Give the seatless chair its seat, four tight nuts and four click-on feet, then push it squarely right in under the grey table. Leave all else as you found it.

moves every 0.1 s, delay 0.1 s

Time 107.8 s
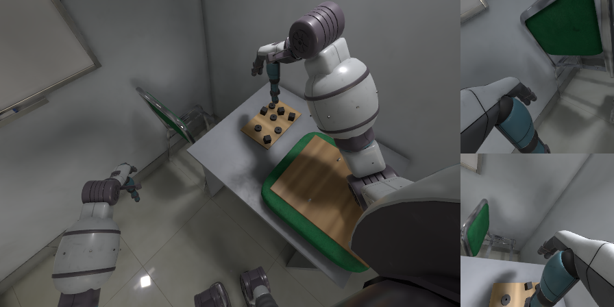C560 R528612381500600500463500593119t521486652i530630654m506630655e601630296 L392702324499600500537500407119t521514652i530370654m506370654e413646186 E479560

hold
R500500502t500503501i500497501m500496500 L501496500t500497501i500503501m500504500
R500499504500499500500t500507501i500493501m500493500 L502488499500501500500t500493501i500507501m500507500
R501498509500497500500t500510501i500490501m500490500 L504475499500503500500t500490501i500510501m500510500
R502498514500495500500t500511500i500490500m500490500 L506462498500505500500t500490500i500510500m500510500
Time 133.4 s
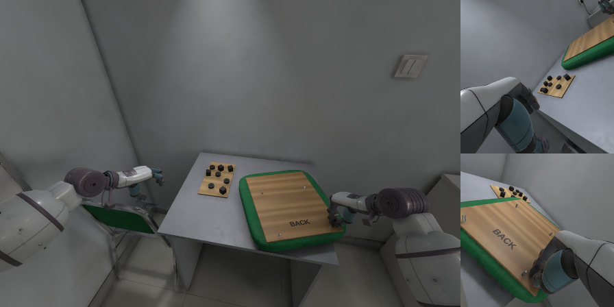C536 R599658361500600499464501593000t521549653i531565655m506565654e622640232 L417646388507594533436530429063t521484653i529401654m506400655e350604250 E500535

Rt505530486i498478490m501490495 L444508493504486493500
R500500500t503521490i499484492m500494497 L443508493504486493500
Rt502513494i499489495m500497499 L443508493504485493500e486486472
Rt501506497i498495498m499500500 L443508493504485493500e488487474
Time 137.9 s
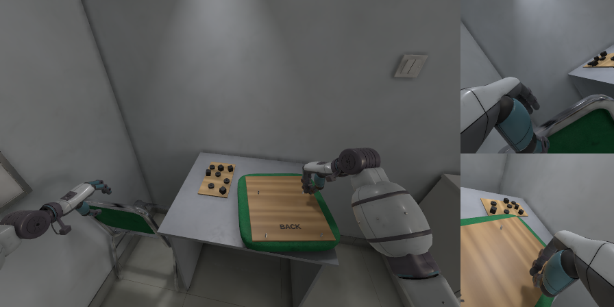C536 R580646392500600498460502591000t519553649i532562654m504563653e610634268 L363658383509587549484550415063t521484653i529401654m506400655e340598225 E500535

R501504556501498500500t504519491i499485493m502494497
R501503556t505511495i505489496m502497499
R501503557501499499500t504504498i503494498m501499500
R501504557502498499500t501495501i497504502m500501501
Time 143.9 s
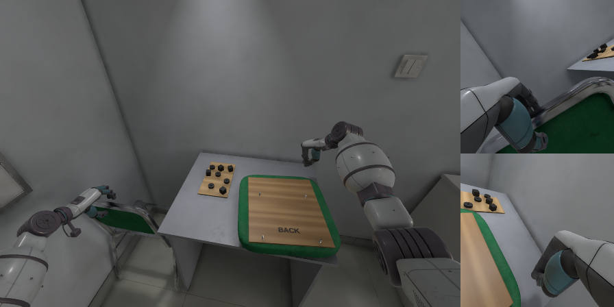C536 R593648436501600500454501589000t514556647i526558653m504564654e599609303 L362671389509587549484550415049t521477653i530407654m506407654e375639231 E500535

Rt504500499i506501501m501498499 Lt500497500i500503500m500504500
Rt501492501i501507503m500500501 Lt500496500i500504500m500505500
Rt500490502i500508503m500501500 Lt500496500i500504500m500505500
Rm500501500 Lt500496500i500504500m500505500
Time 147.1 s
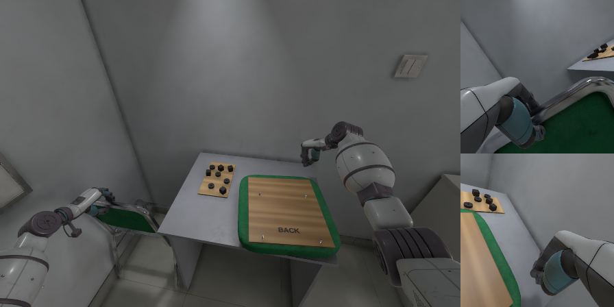C536 R593649435500600500454501589000t517558647i530560653m504563654e598609303 L362671389509587549484550415019t521462652i530423654m505422655e376639231 E500535

Rt504502498i504496499m501497499
Rt501494501i498506503m501500500 L500498499
Rt500489503i499508504m500502501 L499497498t500503501i500499500
L499497498t500499501i500502500m500504500
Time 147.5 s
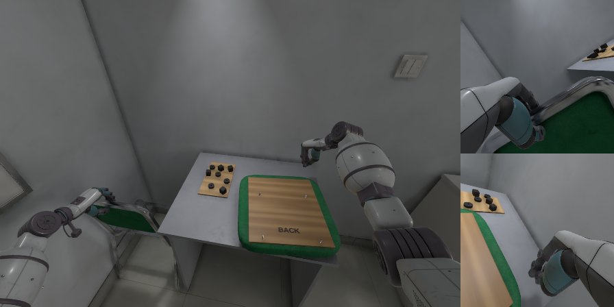C536 R593648435500600500454501589000t518557647i533559653m504564654e599609303 L362671388509587549484550415021t521462652i530421654m505420654e376639230 E500535

Rm500501501 Lt500497501i500504500m500505500
Rt501505499i499495498m501497499 Li500499500m501500500
Rt504521493i498485493m502492496 Lt500495500
Rt506534485i498477488m502487493 Lt500495500
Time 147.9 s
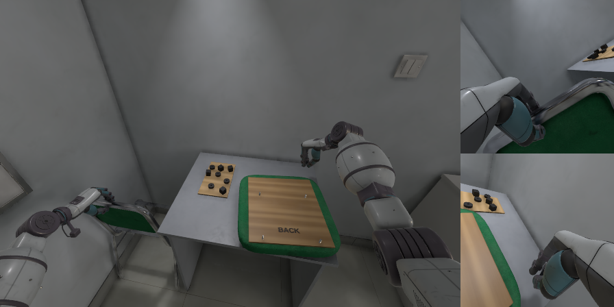C536 R593648436500600500454501589000t518549649i533564655m504565655e599609303 L362670388509587549484550415018t521461653i530422655m505422655e375639230 E500535

Rt505527487i497482490m501490494 Lt500495500
Rt504517492i500487494m501493496 Lt500495500i500499500
Rt506510495i506490496m502495497 Lt500500499
Rt504503498i503496499m501498499 Lt502485495i500509498m500506498
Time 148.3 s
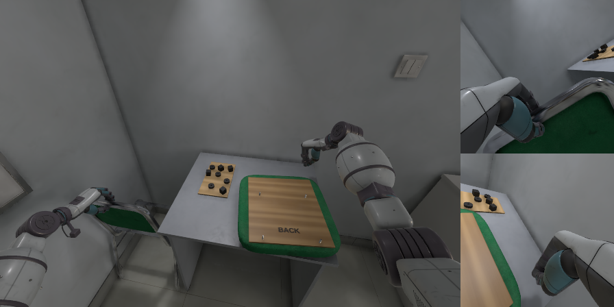C536 R593648436500600500454501589000t516557648i529561653m503563654e599609303 L362670388509587549484550415016t521456654i530419654m506420655e375639230 E500535

Rt501494501i498507503m500500501 Lt504471488i499519494m500511496
Rt500489503i499509504m500502501 Lt505463482i499524491m500514494
hold
Lt505465483
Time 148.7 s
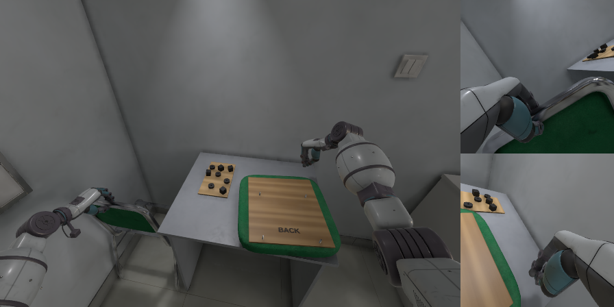C536 R593648435500600499454501589000t518555648i533562655m504565655e599609303 L362670388509587549484550415009t521452652i530423654m506422654e375639230 E500535

Rt501506499i499495498m501497499
Rt504522493i498484493m501492496
Rt506534485i497477487m502487493
Rt505527487i497482490m501490494
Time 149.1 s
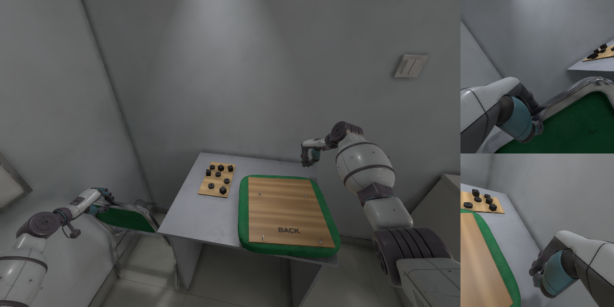C536 R593648435501600500454501589000t519554649i533561654m505563654e599609303 L362670388509586550484550415009t521452652i529423653m506422654e376639230 E500535

Rt504517492i499488494m501493496 L499494497498500500500
Rt505509496i504491497m502495498 L499487494496500501500
Rt504502499i503496499m502498500 L497475486493500501500
Rt500493502i498506503m501500501 L495459478491500502500
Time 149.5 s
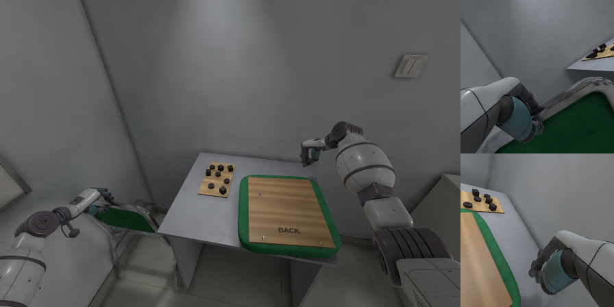C536 R593649435501600499454501589000t519560647i535556652m504564654e599609302 L362670386509588547484548414010t521453652i529423653m506422654e375638229 E500535

Rt500488503i499508503m500501501 L493445470489500502500e470476486
Rt500489503i500507503 L492432462488500503500e467472484
Ri501505502m500501500 L491437457487500503500e467470481
Rt501505498i500496498m500498498 L491446456488500502500e468468478
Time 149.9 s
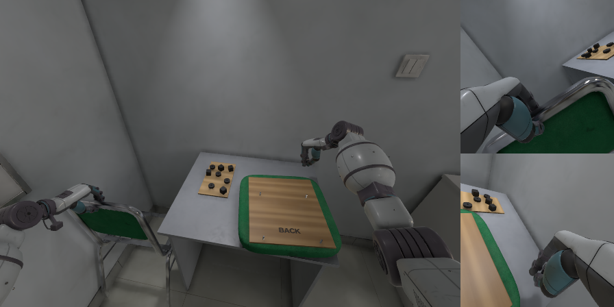C536 R593648435501600499454501589000t518550649i533564655m504565655e599609302 L360656375506594533482534407010t522454653i529424654m506424654e365631222 E500535

Rt504522492i498484493m501492496 L491456453490501502500e472470473
Rt506534484i497477487m502488493 L490462451492501501500e477475468
Rt505526488i497483491m502491495 L492467449495500501500e485482462
Rt504516493i499488495m501494497 L494473446497500501500e493489456
